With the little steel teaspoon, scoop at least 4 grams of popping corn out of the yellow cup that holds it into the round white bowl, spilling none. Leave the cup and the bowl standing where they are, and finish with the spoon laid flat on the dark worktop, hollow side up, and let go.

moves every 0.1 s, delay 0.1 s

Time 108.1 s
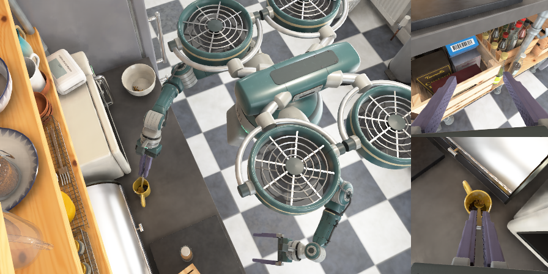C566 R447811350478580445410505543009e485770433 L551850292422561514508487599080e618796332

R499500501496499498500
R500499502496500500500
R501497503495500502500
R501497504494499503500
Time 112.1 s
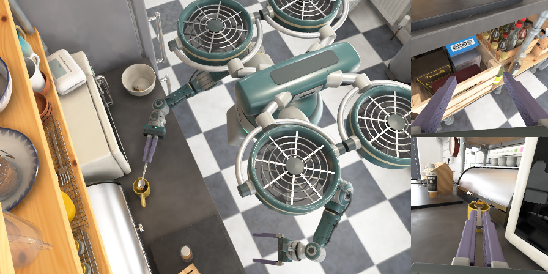C566 R449816365482498402402501518009e507800448 L551850292422561514508487599080e618796332

R501495504492500502500
R500493504496500501500
R500492503497500501500
hold
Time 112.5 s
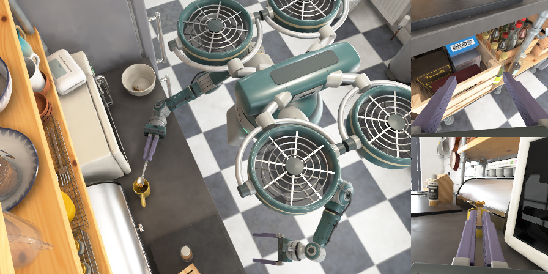C566 R449813366482487402402500518008e508801444 L551850292422561514508487599080e618796332

R500498501499500500500
hold
R500500500
hold
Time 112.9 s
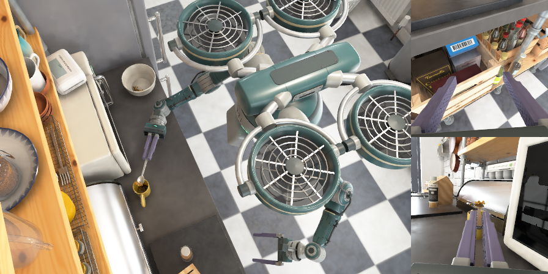C566 R449813367482486403402500518008e508801445 L551850292422561514508487599080e618796332

R501499500499500500500
R501498502498501501500
R501494505496502502500
R502490510495503503500
R503487518495504503500
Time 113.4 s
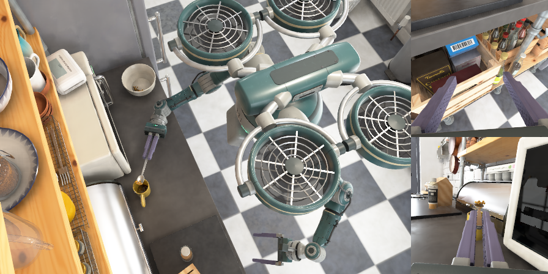C566 R449812367481484403402500519008e509802445 L551850292422561514508487599080e618796332

R505486528497506503500
R507488538500508503500
R510492547503509501500
R510496552503509500500
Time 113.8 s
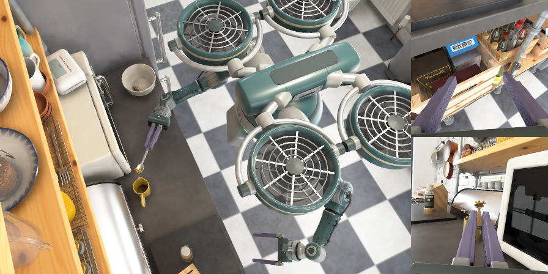C566 R451807380472480406404496529008e520805459 L551850292422561514508487599080e618796332

R510498554501510500500
R508500554500510500500
R507501554500510500500
R505501554499510501500
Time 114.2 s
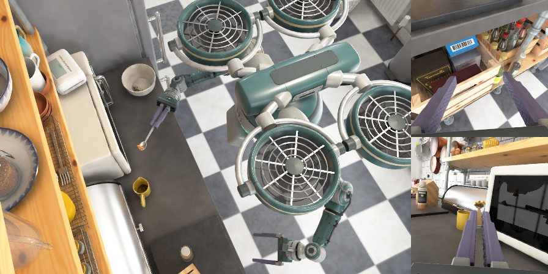C566 R455806399461483410409496540009e530804469 L551850292422561514508487599080e618796332

R504502554499510501500
R503503554499510500500
R502503553500509500500
R500502553499509500500
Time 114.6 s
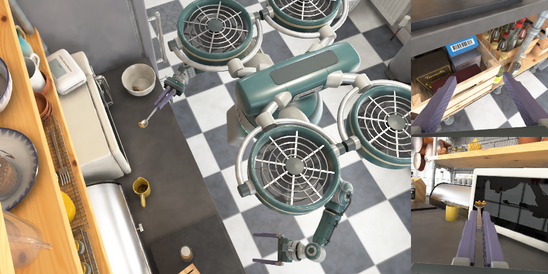C566 R457807424448483417416496554008e542800477 L551850292422561514508487599080e618796332

R499503554499510501500
R498504553499510501500
R497504553500509500500
R496503553500509500500
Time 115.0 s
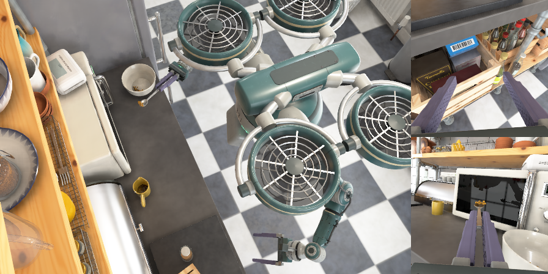C566 R456808445438482424423495564008e544798480 L551850292422561514508487599080e618796332

R495504553500509500500
R494504552500509500500
R493504551500508500500
R493504543503507496500
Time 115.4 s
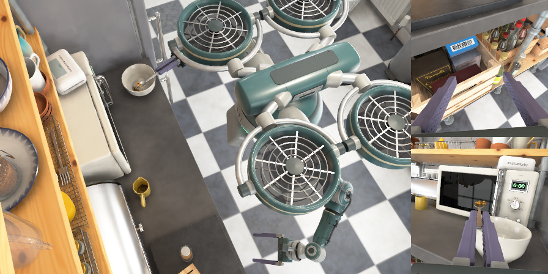C566 R455809464430483430430495571008e541796482 L551850292422561514508487599080e618796332

R494503526507505491500
R496502511511502486500
R497501502513501485500
R497501498514500487500
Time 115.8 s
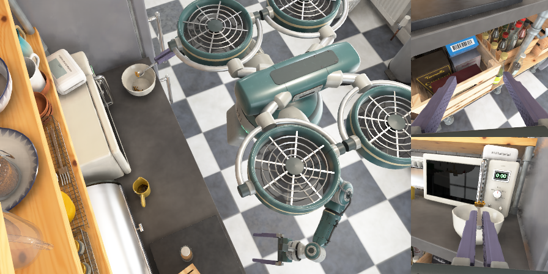C566 R452810476425501434434495575008e542788489 L551850292422561514508487599080e618796332

R496500496516498490500
R496499496517496495500e499475514
R495499497518495499500
R496500497518494502500
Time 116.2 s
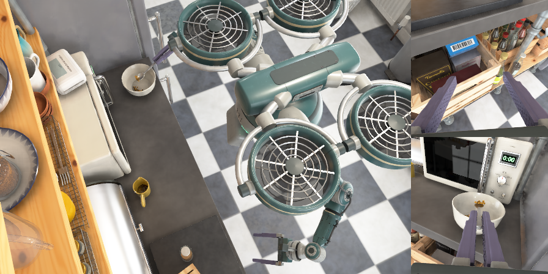C566 R451810475427523435432488572008e543780494 L551850292422561514508487599080e618796332

R496500496518493503500
R497500496517493502500e496492504
R498500496515494502500e497496502
R498500497513495502500e498499501
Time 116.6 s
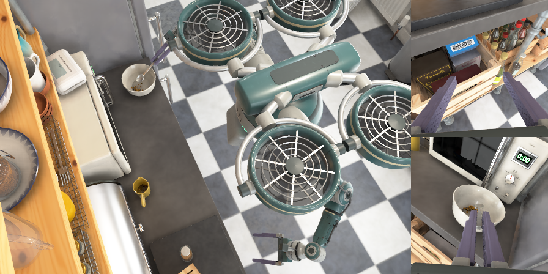C566 R449810473433537436426469560008e541775497 L551850292422561514508487599080e618796332

R498500497510496501500
R498500498507497501500e498500500
R499500499505498501500
R500500499e501503498
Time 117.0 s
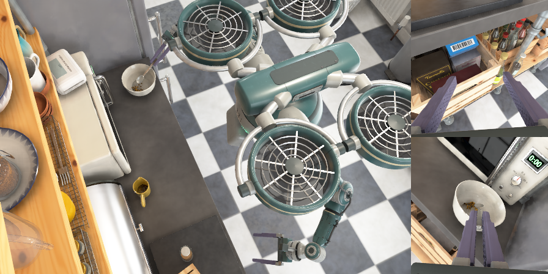C566 R448810472435545439424460550008e541774497 L551850292422561514508487599080e619796332

R500500499501500500500e501502499
Re500502499
hold
hold
